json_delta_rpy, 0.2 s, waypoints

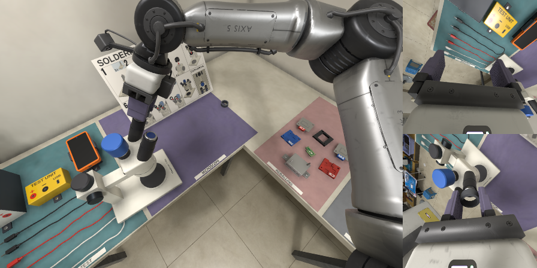R 491 -4 306, -8 49 -87, 80 -49 -35, 35. L 460 459 254, 0 0 -100, 56 -83 0, 94. Base. Camera 222 -29 575, 48 -22 -85, -42 -91 0

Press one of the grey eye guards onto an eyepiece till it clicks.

{"right": {"position": {"x": -0.8, "y": 3.5, "z": -5.8}, "rotation": {"roll": 0.4, "pitch": -0.2, "yaw": 0.0}, "grip": 0.00}, "left": {"position": {"x": -0.1, "y": -0.2, "z": 0.3}, "rotation": {"roll": -0.1, "pitch": 0.1, "yaw": -0.1}}, "base": {"forward": -0.1, "left": 0.0, "turn_left": 0.0}}
